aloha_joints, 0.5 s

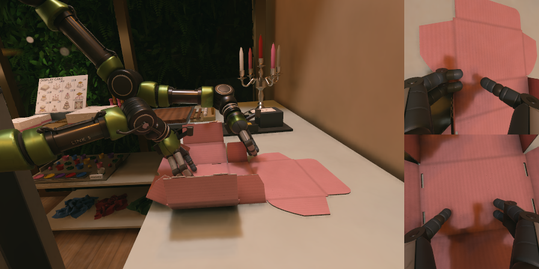R joints -31 -1 97 22 -56 106, 510 31 22, 48 -6 -88, -3 -100 6, 77, tips 0 -47 145, 12 47 146, -12 47 146. L joints 2 29 55 62 -75 61, 714 101 39, 42 -31 -85, -13 -95 28, 28, tips 0 23 129, 12 -22 131, -12 -22 130. Torso joints 704. Base. Camera 579 -550 331, -4 95 -31, 100 2 -8
[0.029, 0.500, 0.961, 1.085, -1.303, 1.065, 0.22, 0.000, 0.023, 0.129, 0.012, -0.022, 0.131, -0.012, -0.022, 0.130, -0.547, -0.017, 1.701, 0.376, -0.984, 1.855, 0.61, 0.000, -0.047, 0.145, 0.012, 0.047, 0.146, -0.012, 0.047, 0.146, 0.704, 0.000, 0.000, 0.000]

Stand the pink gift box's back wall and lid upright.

[0.030, 0.333, 1.299, 1.064, -1.343, 1.155, 0.22, 0.000, 0.023, 0.130, 0.012, -0.022, 0.130, -0.012, -0.022, 0.131, -0.551, -0.012, 1.677, 0.364, -0.981, 1.861, 0.62, 0.000, -0.049, 0.146, 0.012, 0.047, 0.146, -0.012, 0.047, 0.147, 0.703, 0.000, 0.000, 0.000]
